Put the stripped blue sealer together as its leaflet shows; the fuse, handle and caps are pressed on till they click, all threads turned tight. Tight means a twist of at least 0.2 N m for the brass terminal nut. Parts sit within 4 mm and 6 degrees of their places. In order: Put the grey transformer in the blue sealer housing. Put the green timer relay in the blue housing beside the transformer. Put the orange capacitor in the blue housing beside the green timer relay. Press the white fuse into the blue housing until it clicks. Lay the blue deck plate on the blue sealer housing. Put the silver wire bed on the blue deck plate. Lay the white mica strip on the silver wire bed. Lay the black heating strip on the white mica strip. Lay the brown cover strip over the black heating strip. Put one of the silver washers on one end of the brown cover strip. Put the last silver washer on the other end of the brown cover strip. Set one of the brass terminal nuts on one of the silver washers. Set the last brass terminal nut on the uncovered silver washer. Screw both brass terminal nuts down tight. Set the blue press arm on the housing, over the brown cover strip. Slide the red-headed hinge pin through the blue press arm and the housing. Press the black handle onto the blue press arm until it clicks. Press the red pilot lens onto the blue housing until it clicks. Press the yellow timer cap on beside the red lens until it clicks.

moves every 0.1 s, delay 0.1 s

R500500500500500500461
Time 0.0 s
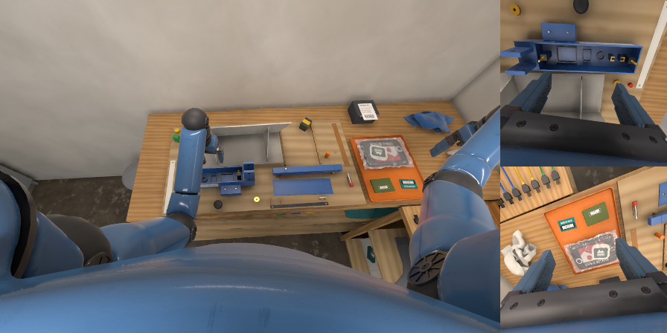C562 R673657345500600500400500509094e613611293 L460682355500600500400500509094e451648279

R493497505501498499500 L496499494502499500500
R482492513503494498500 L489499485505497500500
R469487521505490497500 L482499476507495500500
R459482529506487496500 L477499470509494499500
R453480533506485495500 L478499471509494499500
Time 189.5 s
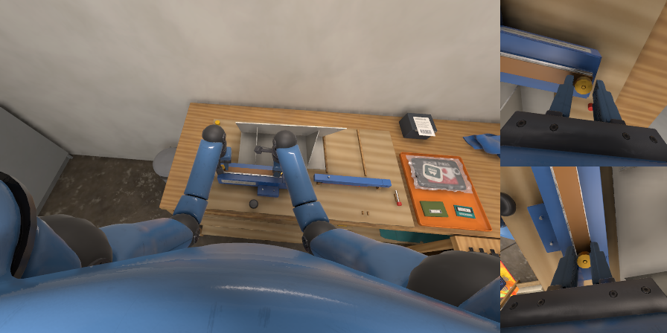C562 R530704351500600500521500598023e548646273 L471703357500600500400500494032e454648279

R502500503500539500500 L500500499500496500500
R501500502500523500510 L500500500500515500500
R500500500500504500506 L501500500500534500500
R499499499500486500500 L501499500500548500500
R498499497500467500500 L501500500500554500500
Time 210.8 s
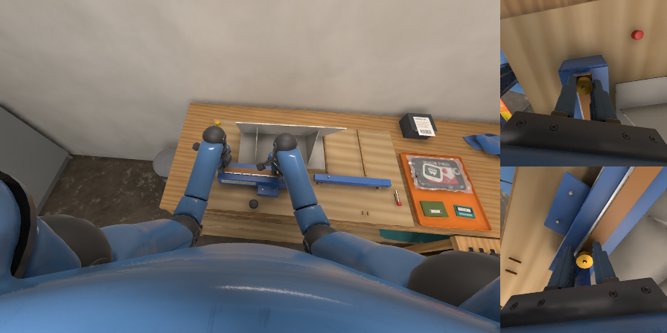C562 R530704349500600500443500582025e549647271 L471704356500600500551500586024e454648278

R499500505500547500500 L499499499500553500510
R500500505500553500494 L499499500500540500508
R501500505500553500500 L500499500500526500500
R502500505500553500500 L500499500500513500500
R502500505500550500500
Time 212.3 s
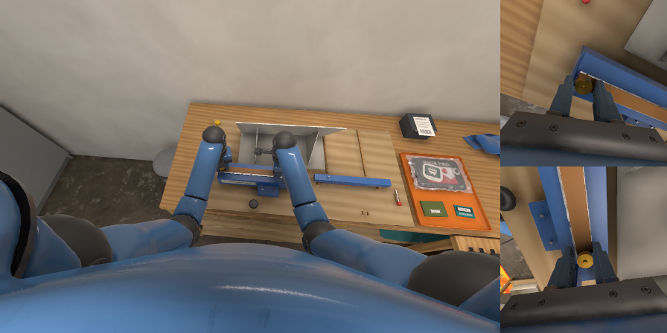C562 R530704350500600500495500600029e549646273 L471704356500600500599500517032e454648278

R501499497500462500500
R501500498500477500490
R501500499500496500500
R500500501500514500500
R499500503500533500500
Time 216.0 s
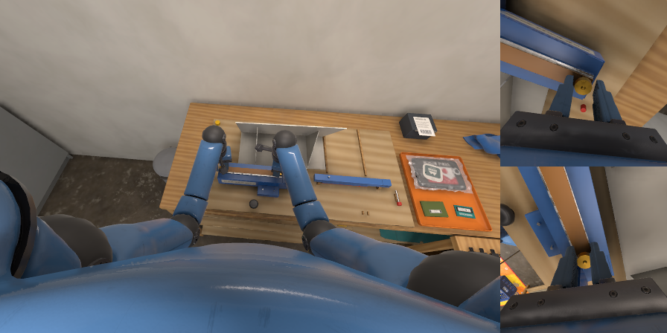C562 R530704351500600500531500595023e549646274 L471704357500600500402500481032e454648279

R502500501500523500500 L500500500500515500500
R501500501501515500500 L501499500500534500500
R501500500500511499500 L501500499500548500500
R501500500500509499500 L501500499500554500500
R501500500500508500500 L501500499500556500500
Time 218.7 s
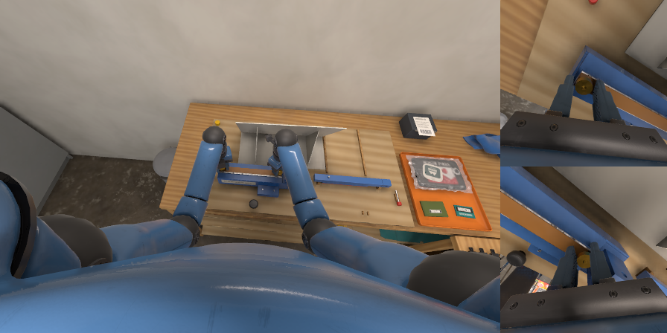C562 R531704353500600500574500567027e549646275 L471704356500600500595500530032e454648278

L501500500500446500500
L501500500500444500500
L500500500500444500500
L500500501500445500500
L500500501500445500500
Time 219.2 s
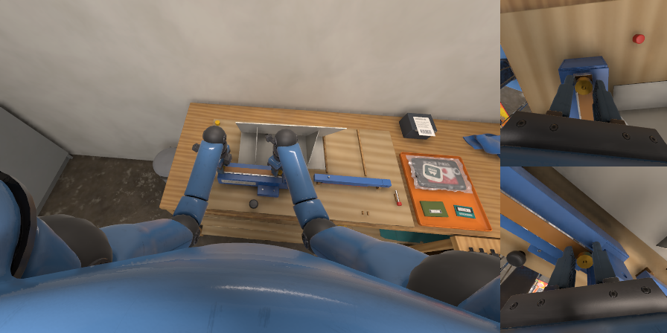C562 R531704353500600500574500567029e548646275 L471704356500600500526500597032e454648278

L500499501500444500500
L500500501500444500500
L499500500500445500500
L499500500500445500500
L499499500500444500500
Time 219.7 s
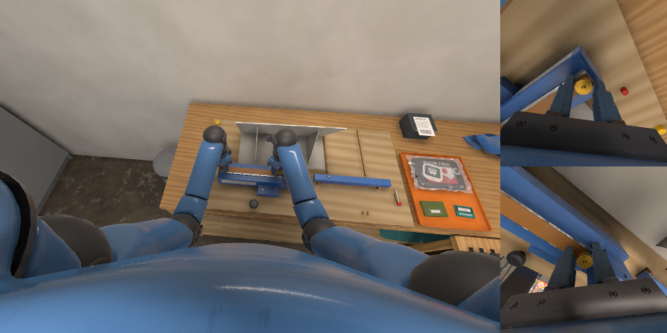C562 R531704353500600500574500567029e548646275 L471704357500600500429500570032e454648278

L499499500500444500500
L499500500500447500500
L499500500500460500500
L500500500500476500485
L500500500500495500500
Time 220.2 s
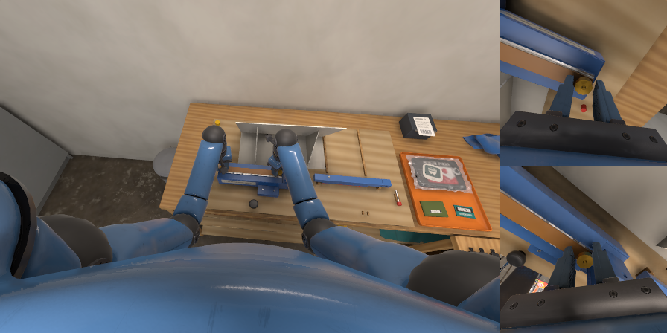C562 R531704353500600500574500567029e548646275 L471704357500600500402500481032e454648279

L500500500500514500500
L501499500500533500500
L501499499500546500500
L501499499500552500500
L501499499500553500500
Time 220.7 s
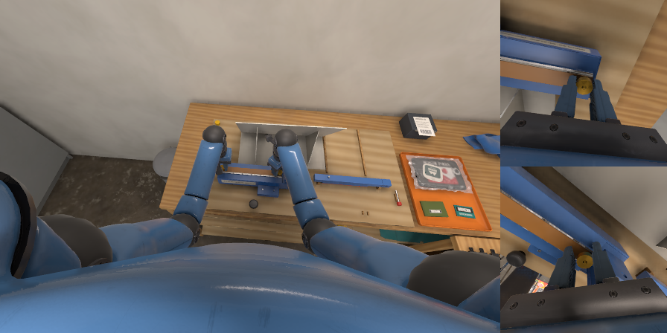C562 R531704353500600500574500567029e548646275 L471704357500600500402500518024e454648278

L500499499500553500492
L500499499500554500500
L500499499500554500500
L500499499500553500500
L500499499500553500500
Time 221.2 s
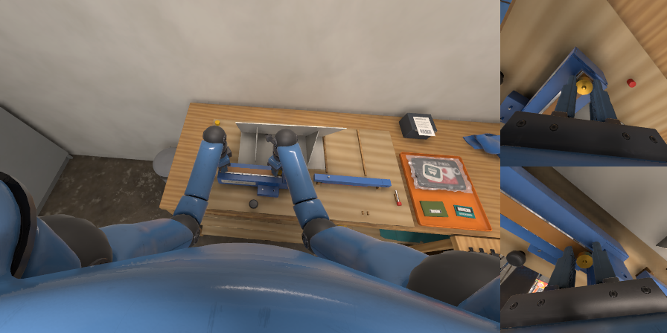C562 R531704353500600500574500567029e548646275 L471704357500600500464500593024e454648278

L499499499500553500500
L499499499500553500500
L499499499500553500500
L499499500500553500500
L499499500500551500500
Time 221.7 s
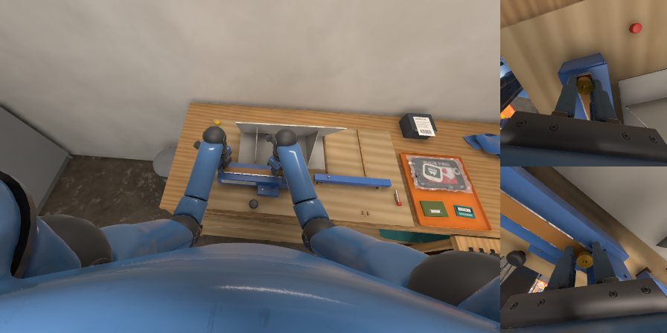C562 R531704353500600500574500567029e548646275 L471704356500600500560500580024e454648278

L499499500500539500500
L499499500500526500500
L499499501501516500500
L499499501501511500500
L500499501500510500500
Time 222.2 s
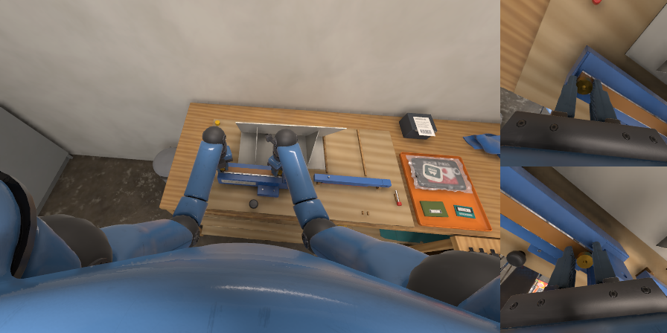C562 R531704353500600500574500567029e548646275 L471704356500600500596500529024e454648278

L500499501500509500500
L500499501501506500500
hold
hold
R499499499500492500500 L500499501500501500510
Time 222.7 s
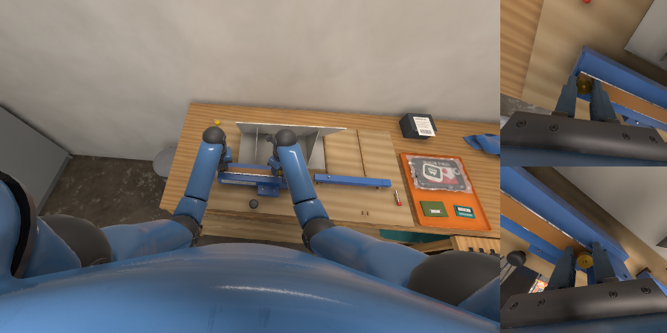C562 R531704353500600500574500567029e548646275 L471704356500600500599500517024e454648278

R499499498500482500500 L500499501500501500508
R498500497500467500500
R498501496500453500500
R499500495500448500500
R500500495500447500500
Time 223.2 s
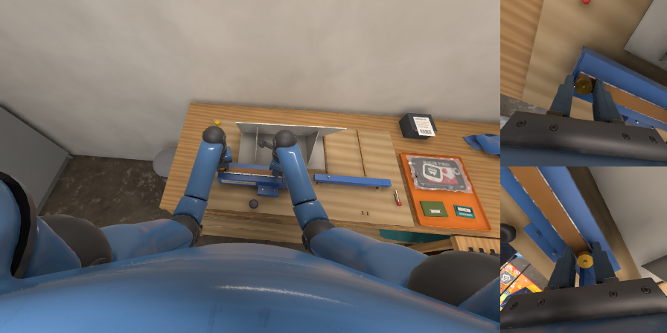C562 R530704351500600500534500594029e548646274 L471704356500600500599500517032e454648278

R500499495500447500500 L500500499
R501499495500450500500
R501500496500461500500
R501500498500476500489
R501500500500496500500
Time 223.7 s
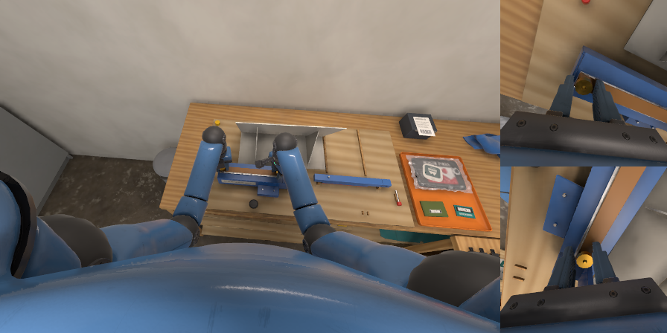C562 R530704349500600500446500584029e549647271 L471704356500600500599500516032e454648278

R500500501500513500500
R499500503500529500500
R498499504500542500500
R499499505500548500500
R499499505500549500492
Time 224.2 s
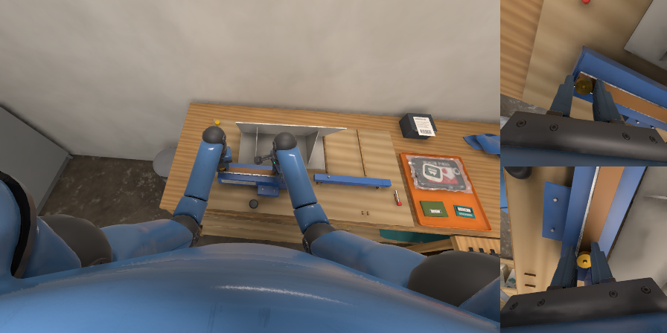C562 R530704350500600500476500597024e549647272 L471704356500600500599500516032e454648278

R501499505500549500500
R502499505501547500500
R504500503500536499500
R505500500500524499500
R506500498500516499500
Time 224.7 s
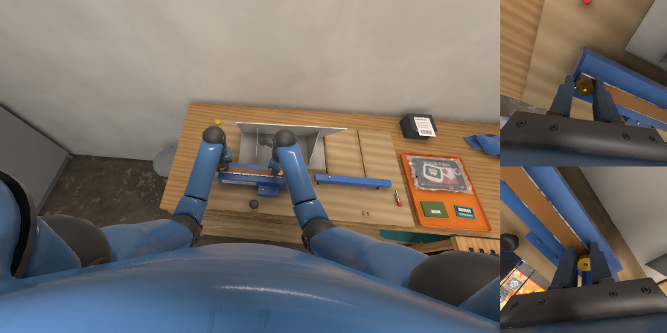C562 R530704352499600500555500583023e549646274 L471704356500600500599500516032e454648277

R506500497499512499500
R506500497499510499500
R505500496499507499500
hold
R505500495
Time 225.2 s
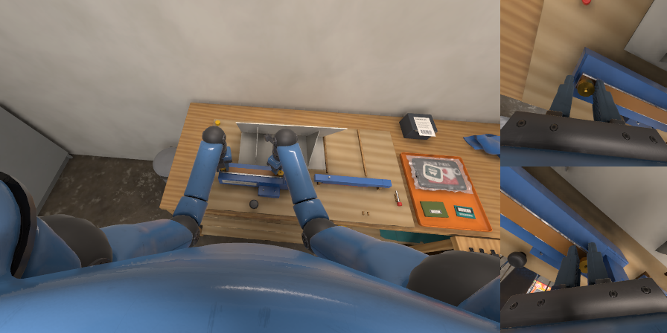C562 R530704353499600501573500569016e549645274 L471704356500600500599500516032e454648277

R501499499500500500500
hold
hold
hold
hold
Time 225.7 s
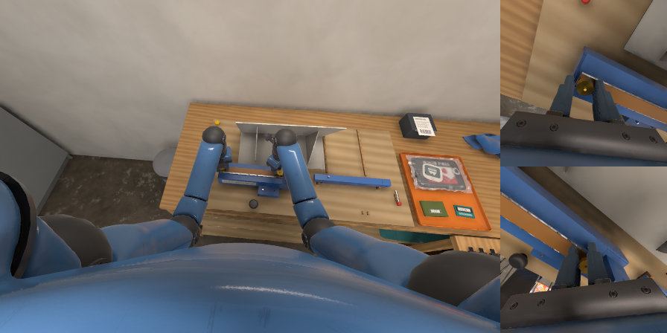C562 R529704354498600502573501568016e548645275 L471704356500600500599500516032e454648278

R502499498500499499513
hold
hold
hold
hold
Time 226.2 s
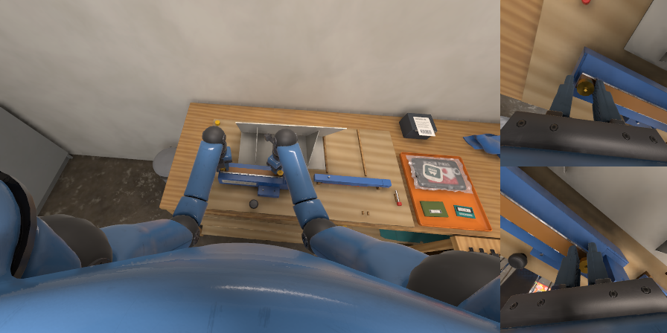C562 R530704354499600502573500568023e549646275 L471704356500600500599500516032e454648278

R500500499
R500501499499497500500 L500500500500497500500
R500501497498490499500 L501500500500489500500
R501500495499478498500 L502499500500476500500
R501500493500463499500 L502499500500460500500
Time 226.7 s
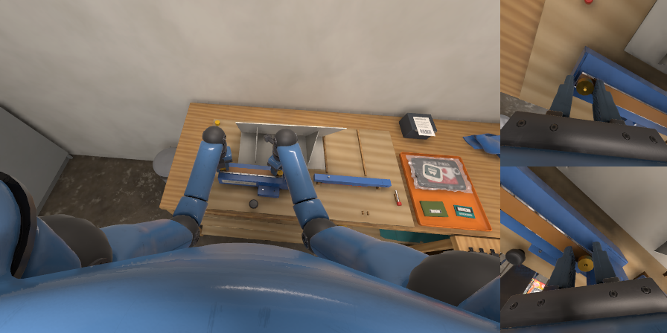C562 R530704353499600500568501573029e548645275 L471704356500600500597500524032e454648278

R501500491500452500500 L501499500500455500500
R503499492499448500500 L501500500500465500500
R504499495499453500500 L500500500500481500486
R504500498500466500500 L500500500500499500500
R504500499500483500488 L500500500500516500500
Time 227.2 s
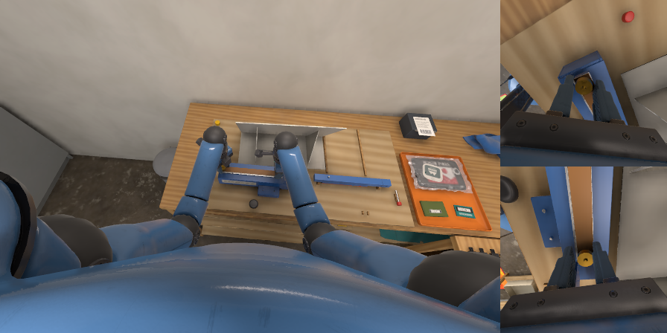C562 R531704350500600499491501600029e549647272 L472704356500600500565500576032e454648278

R502500500500500500500 L500500499500532500500
R500500501500516500500 L499500499500538500500
R500500501500532500500 L499500499500530500500
R500500500500538500500 L499500499500519500500
R501500500500530500500 L500499499500513500500
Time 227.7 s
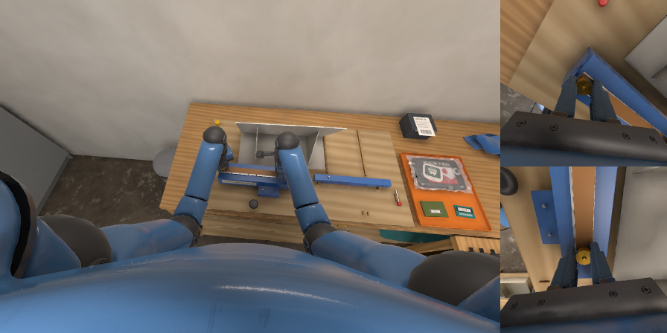C562 R532704350500600500501500600023e549647272 L472704356500600500593500537024e454648278

R501500500500520500500 L500499499500510500500
R500500500500514499500 L500499499500510500500
R500500500500511499500 L500499499500508500500
R500500500500510500490 L500499499500505500500
R500500500500508500500
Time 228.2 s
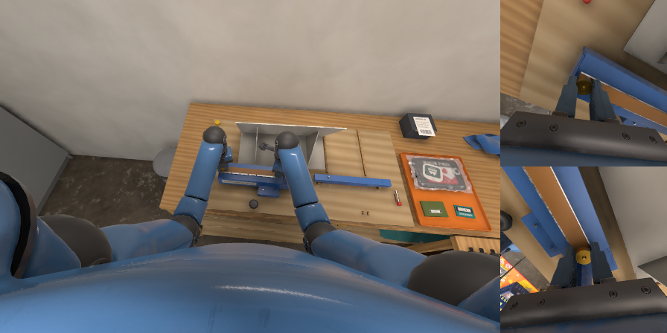C562 R532704350501600500537500593025e549646272 L472704356500600500598500519023e454648278

R500500499500505500500
hold
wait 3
R500500499500501500510 L500499499500501500510
R500500499500501500505 L500499499500501500509
hold
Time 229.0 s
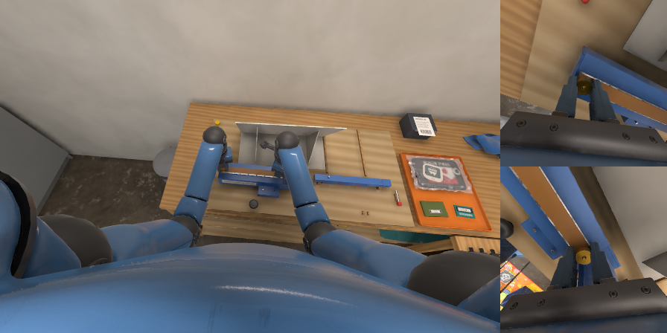C562 R532704350501600500544500590024e549646272 L472704356500600500599500517023e454648277

hold
L500500500
hold
hold
hold
hold
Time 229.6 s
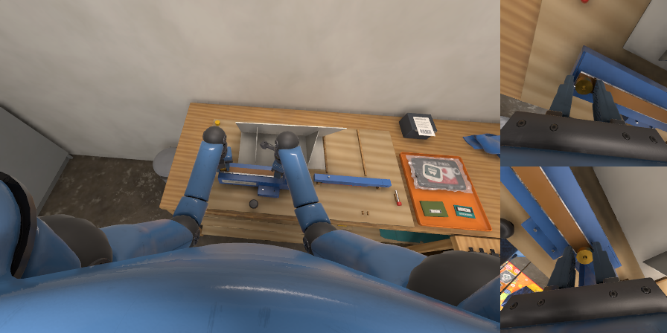C562 R532704350501600499545500589029e549646272 L472704356500600500599500516032e454648278

R499499501500491501500
R498499501500480501500
R498499499500465501500
R499499498500454500500
R500500498501461500500
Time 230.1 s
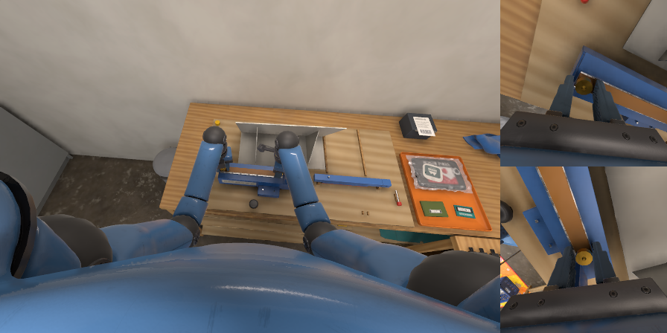C562 R532704350500600500516501599029e549646273 L472704356500600500599500516032e454648278

R500500498500476500488
R500500499500494500500
R500500501500511500500
R500500502500528500500
R500499502500538500500
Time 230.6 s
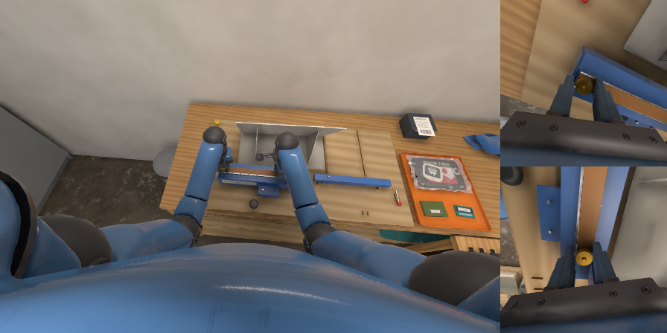C562 R532704350500600500484500599029e549647272 L472704356500600500599500516032e454648278

R500499502500532500500
R500499502500522500500
R500499501501515500500
R500499501501511500490
R500499501500510500500
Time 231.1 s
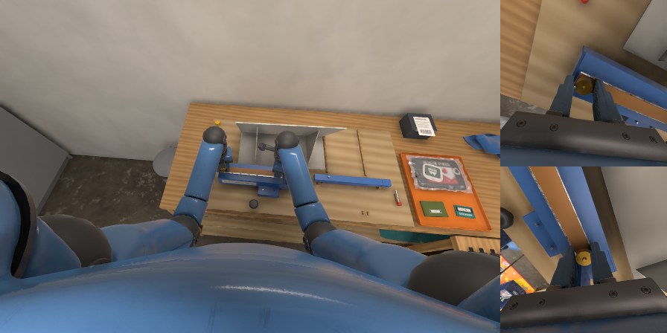C562 R532704350500600500533500594025e549646273 L472704356500600500599500516032e454648278

R500499501500510500500
hold
hold
R501500500500501500510
R501500500500501500505
hold
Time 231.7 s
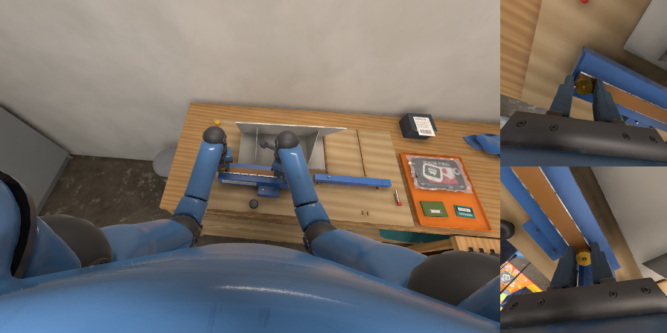C562 R532704351500600500544500590024e549646273 L472704356500600500599500516032e454648278

hold
R500500500
hold
hold
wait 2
R500486500 L500486500501500500500
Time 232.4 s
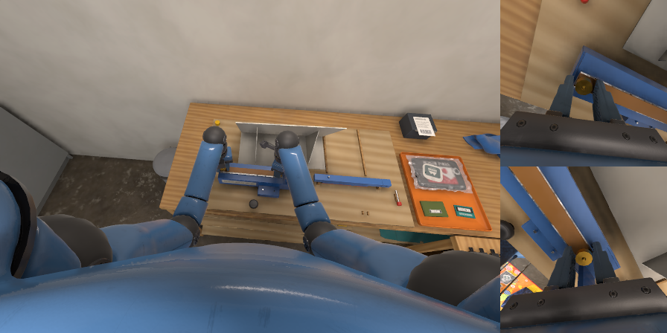C562 R532704351500600500545500590029e549646273 L472704356500600500599500516032e454648278

R501472500 L499470500504498500500
R503465499500497500500 L494456501511493498500
R507466498500492500500 L488447501518487497500
R516477497500482500500 L482443499522481495500
R526491496500473500515 L478444498522477493500
